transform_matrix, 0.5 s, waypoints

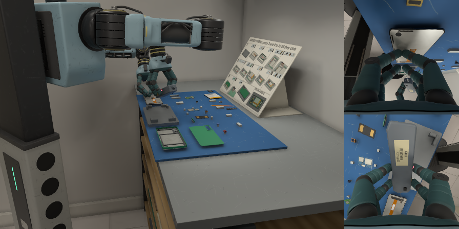R 373 -139 101, -8 -24 -97, -94 35 -1, 31, tips 19 -24 131, 19 24 130, -19 26 131, -19 -25 130. L 470 42 42, -40 -50 -77, 78 -63 1, 0, tips 18 8 130, 19 -7 129, -19 -8 130, -19 9 131. Base. Camera -466 -881 401, 72 60 -33, 64 -77 -1
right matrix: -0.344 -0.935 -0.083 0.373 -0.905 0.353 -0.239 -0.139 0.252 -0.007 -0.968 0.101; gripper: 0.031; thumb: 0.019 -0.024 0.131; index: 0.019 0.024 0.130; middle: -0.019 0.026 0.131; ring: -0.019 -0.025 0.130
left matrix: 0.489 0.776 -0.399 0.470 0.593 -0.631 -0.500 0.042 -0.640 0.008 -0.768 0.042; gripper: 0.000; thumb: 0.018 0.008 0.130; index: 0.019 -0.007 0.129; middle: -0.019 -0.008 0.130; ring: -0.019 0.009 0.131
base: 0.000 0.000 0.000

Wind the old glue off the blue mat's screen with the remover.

right matrix: -0.338 -0.937 -0.086 0.374 -0.908 0.348 -0.233 -0.139 0.248 0.000 -0.969 0.101; gripper: 0.017; thumb: 0.019 -0.005 0.124; index: 0.018 -0.008 0.114; middle: -0.020 -0.003 0.119; ring: -0.020 0.007 0.117
left matrix: 0.486 0.776 -0.402 0.470 0.595 -0.631 -0.498 0.042 -0.640 0.003 -0.768 0.039; gripper: 0.002; thumb: 0.018 0.009 0.131; index: 0.019 -0.009 0.130; middle: -0.019 -0.008 0.131
base: 0.000 0.000 -0.001
